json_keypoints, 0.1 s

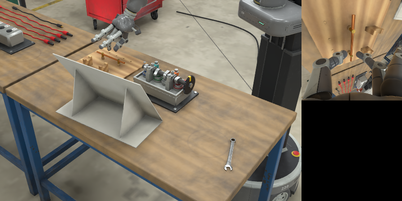R 656 -393 891, 50 -6 -87, 82 37 44, 25, tips 0 -25 175, 30 125 157, 0 23 178, -30 123 159. Base. Camera 1258 1239 1803, -36 -73 -58, -89 45 -1
{"arm": {"points": [596.7, -386.0, 994.6, 637.8, -401.9, 880.7, 674.9, -385.0, 900.8], "thumb": [0.0, -25.3, 175.4], "index": [30.3, 124.6, 157.1], "middle": [0.0, 23.4, 177.8], "ring": [-30.3, 123.0, 158.6]}, "base": [0.0, 0.0, 0.000]}

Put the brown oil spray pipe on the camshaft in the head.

{"arm": {"points": [599.8, -384.9, 987.4, 641.0, -400.4, 873.5, 678.1, -383.1, 893.7], "thumb": [0.0, -24.8, 175.5], "index": [30.3, 124.4, 157.4], "middle": [0.0, 23.0, 178.0], "ring": [-30.3, 125.1, 156.8]}}
